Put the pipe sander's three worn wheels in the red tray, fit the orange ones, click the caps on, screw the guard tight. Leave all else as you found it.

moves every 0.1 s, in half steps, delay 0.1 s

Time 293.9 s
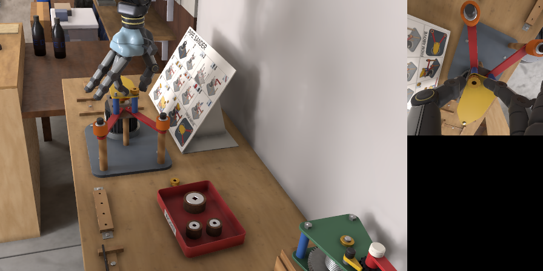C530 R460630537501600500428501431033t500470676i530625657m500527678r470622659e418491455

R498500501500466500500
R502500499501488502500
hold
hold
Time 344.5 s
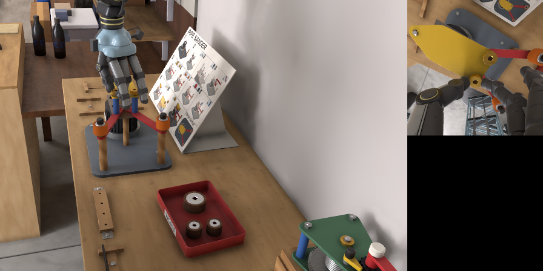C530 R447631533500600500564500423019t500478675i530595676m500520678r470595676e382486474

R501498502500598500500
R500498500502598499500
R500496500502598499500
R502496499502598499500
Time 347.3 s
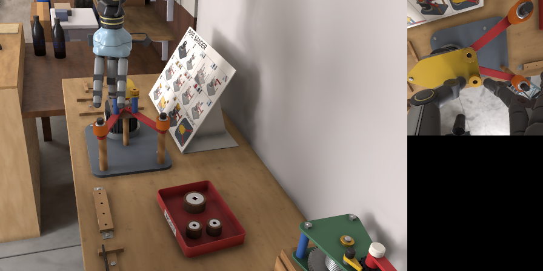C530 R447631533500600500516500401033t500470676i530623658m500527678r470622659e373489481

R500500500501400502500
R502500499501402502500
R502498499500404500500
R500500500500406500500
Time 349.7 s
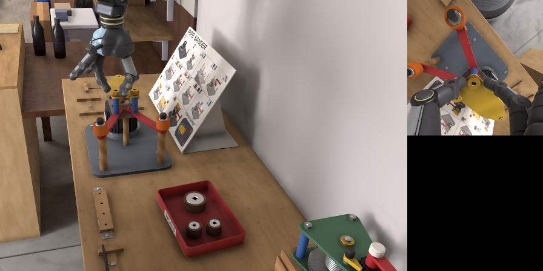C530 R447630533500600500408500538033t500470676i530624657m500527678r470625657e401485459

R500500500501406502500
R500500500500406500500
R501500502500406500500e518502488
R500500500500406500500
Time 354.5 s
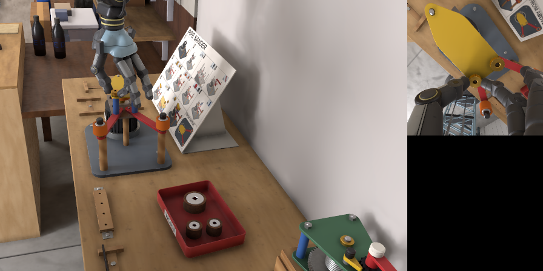C530 R447631532500600500586500449019t500478675i530595676m500520677r470594676e384486472

R501496504500594500500
R502496503500596500500
R501496502502598499500
R501496502501598497500
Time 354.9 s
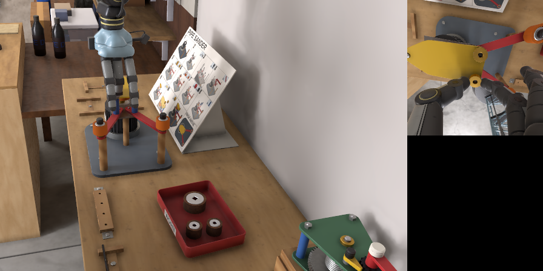C530 R446631533500600500535500406019t500478675i530595676m500520677r470594676e379487476

R503496501499598498500
R503496501500598500500
R502494499502600499500
R503496498502598499500
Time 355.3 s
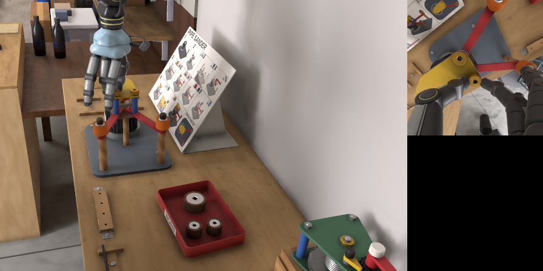C530 R446631533500600500466500406019t500478675i530595676m500520677r470594676e373489481

R502496496500584500500e454522540
R502498496498566501500e447530550
R501500497497538499500
R501506497499514498500t500514495m500479491r500501500
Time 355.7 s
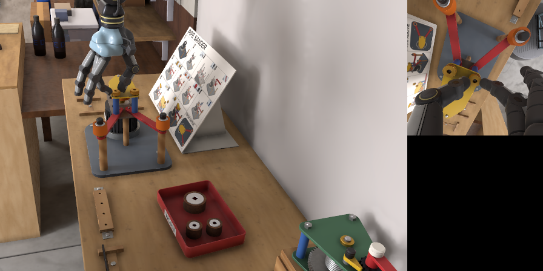C530 R447630533500600501418500442012t500480674i530595676m500516675r470594676e364493488

R504508499500502500500
Ri500501500m500480491r500502500
hold
R502504499t500500499i500507496m500490495r500507497e492508513
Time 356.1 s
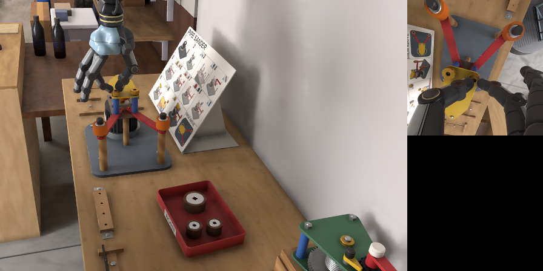C530 R446629533500600501414501448005t500486672i530595676m500514675r470596676e363494489

R502498499t500480503i500517490m500514502r500516491e486510514
R502496499t500464504m500534503r500524484
Rt500461503i500516490m500539503r500521485
Rt500474501i500514490m500527501r500512491
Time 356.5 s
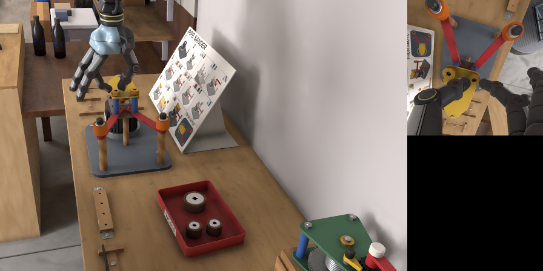C530 R447629533500600501414500448029t500472675i530609669m500524677r470611668e361495491

R503498501t500482500i500512491m500511500r500507494
R506482501t500483500e488502503
R507460500t500481500e471504503
R496436491t500485500i500501499e458494487
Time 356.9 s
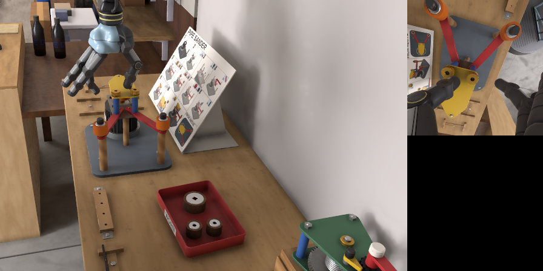C530 R446627533500600500415500448073t500455675i530624658m500550678r470624658e359495490

R484420479t500498500e460476457
R472420466t500504501e465464437
R468434456e462466436
R463446452i500502498e456474445
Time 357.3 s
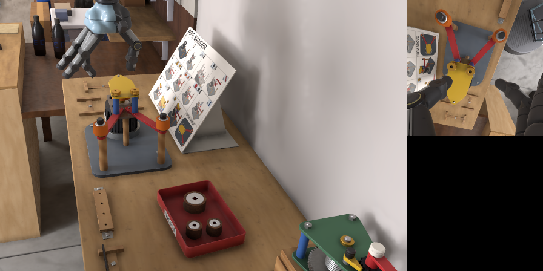C530 R444613529500600501415501448084t500443675i530623658m500551678r470624658e352491483

R462456451t500502500e452482450
R461466449e453486452
R461472449e450492464
R465474454e442504481
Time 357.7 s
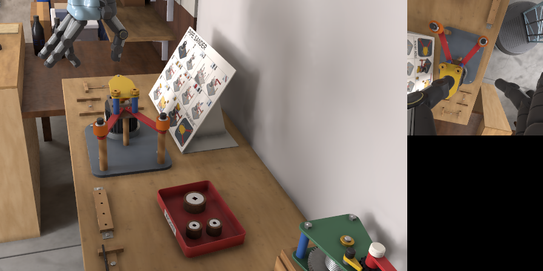C530 R437603519500600501415501448081t500447676i530623659m500551678r470624658e342486471

R468478459e440514497
R480486473e457514504
hold
hold
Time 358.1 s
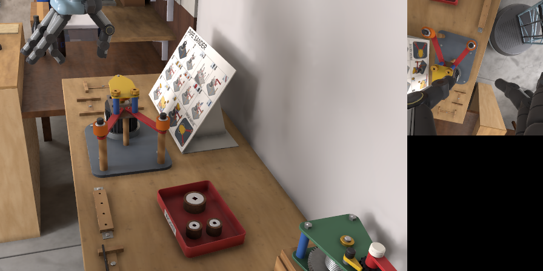C530 R430598511501600501415501448080t500447676i530623659m500551678r470624658e331487468

hold
hold
hold
hold
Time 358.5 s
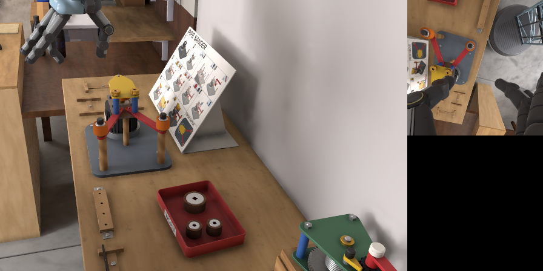C530 R430598511500600500415500448080t500447676i530623659m500551678r470624658e331487468

hold
hold
hold
hold
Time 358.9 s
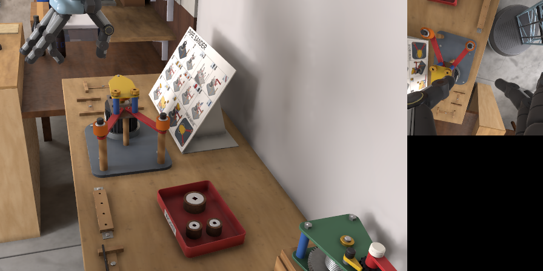C530 R430598511500600500415500448080t500447676i530623659m500551678r470624658e331487468

hold
hold
hold
hold
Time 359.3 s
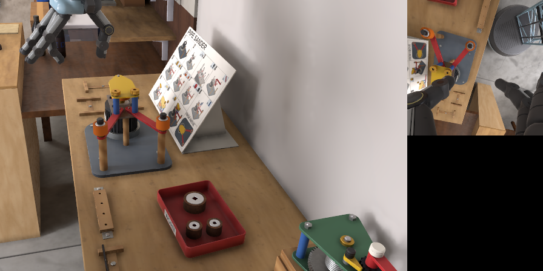C530 R430598511500600500415500448080t500447676i530623659m500551678r470624658e331487468

done
